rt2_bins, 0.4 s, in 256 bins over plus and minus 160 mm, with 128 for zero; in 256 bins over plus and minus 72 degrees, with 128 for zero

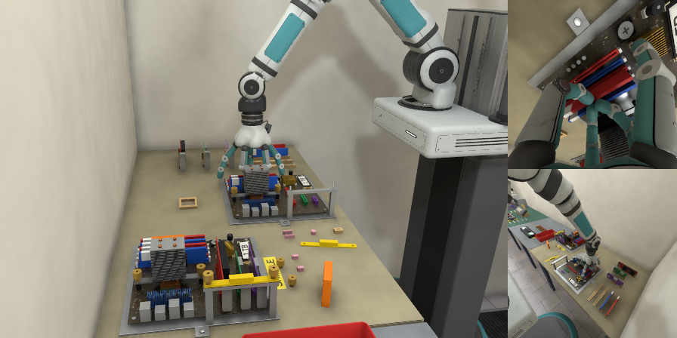R 549 -7 844, 0 9 -100, 3 100 9, 7, tips 0 -11 132, 89 -29 145, 8 9 133, -7 10 133, -89 -29 145. Base. Camera 760 1122 1332, -17 -91 -38, -98 18 1

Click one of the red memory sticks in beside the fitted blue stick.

0 128 128 136 125 128 128 238 128 126 128 136 125 124 129 129 128 128 128 128 120 125 124 128 128 128
